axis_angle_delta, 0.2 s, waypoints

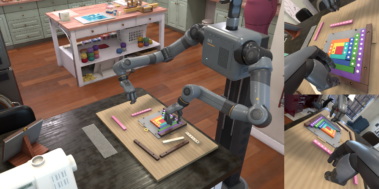R 521 -299 74, 0 4 -100, -1 100 4, 23, tips 16 27 124, 25 67 124, 6 67 124, -13 40 67. L 410 23 72, -7 13 -99, -78 60 14, 24, tips 17 -27 123, 25 -67 125, 6 -67 125, -13 -41 66. Base. Camera 1130 1016 997, -40 -76 -52, -88 48 -2

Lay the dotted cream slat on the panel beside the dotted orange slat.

right position: 0.0 0.0 0.0; gripper: 2.3; thumb: 0.0 0.0 0.0; index: 0.0 0.0 0.0; middle: 0.0 0.0 0.0; ring: 0.0 0.0 0.0
left position: -0.8 2.6 0.0; rotation: -0.12 -0.22 0.97 8.8; gripper: 2.4; thumb: 0.0 0.0 0.0; index: 0.0 0.0 0.0; middle: 0.0 0.0 0.0; ring: 0.0 0.0 0.0
base: 0.0 0.0 0.0
